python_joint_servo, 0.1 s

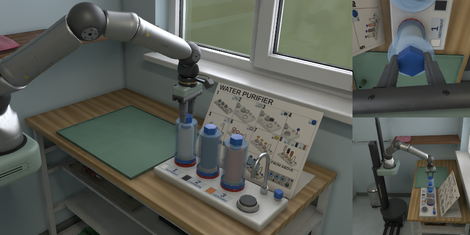R joints 56 50 43 80 -35 63 -105, 562 -311 210, 0 0 -100, -99 -13 0, 37. Torso joints 573. Base. Camera -342 -1111 765, 66 62 -42, 69 -72 2
arm.servo_j([0.980, 0.872, 0.742, 1.402, -0.617, 1.107, -1.837])
arm.gripper.move(0.037)
torso.move(0.573)
base.move(0.000, 0.000, 0.000)

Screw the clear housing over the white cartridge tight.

arm.servo_j([0.919, 0.837, 0.633, 1.400, -0.523, 1.075, -1.420])
arm.gripper.move(0.000)
